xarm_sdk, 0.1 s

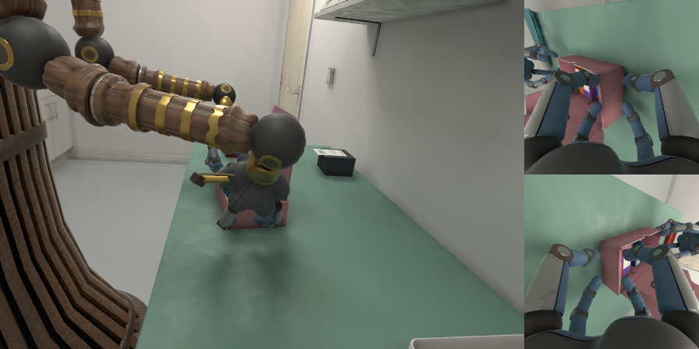R 553 -220 946, -7 69 -72, 65 58 49, 64, tips 0 -42 179, 42 0 179, 0 41 179, -42 0 178. L 526 71 922, 8 -70 -71, -75 42 -50, 64, tips 0 42 179, 42 0 179, 0 -42 179, -42 0 179. Base. Camera 483 -849 1266, 15 92 -36, 99 -12 9
right.set_servo_cartesian([552.8, -219.9, 946.4, 145.9, -29.3, 149.7])
right.set_gripper_position(277)
right.move_thumb(0.0, -41.9, 179.0)
right.move_index(42.1, 0.4, 178.8)
right.move_middle(0.0, 41.3, 178.8)
right.move_ring(-41.7, -0.1, 178.4)
left.set_servo_cartesian([526.2, 70.9, 921.6, -144.4, -29.8, -138.6])
left.set_gripper_position(278)
left.move_thumb(0.0, 41.8, 178.6)
left.move_index(42.1, -0.3, 178.9)
left.move_middle(-0.1, -41.6, 179.0)
left.move_ring(-41.9, 0.0, 178.9)
base.move(0.0, 0.0, 0.0)

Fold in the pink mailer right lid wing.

right.set_servo_cartesian([559.6, -212.5, 936.7, 145.9, -29.4, 151.2])
right.move_index(42.2, 0.4, 178.7)
right.move_middle(0.0, 41.4, 178.7)
right.move_ring(-41.8, -0.2, 178.4)
left.set_servo_cartesian([523.8, 69.8, 914.3, -145.7, -29.4, -138.3])
left.set_gripper_position(284)
left.move_index(36.6, 7.3, 177.9)
left.move_middle(-4.8, -43.2, 180.7)
left.move_ring(-41.3, 0.5, 178.9)
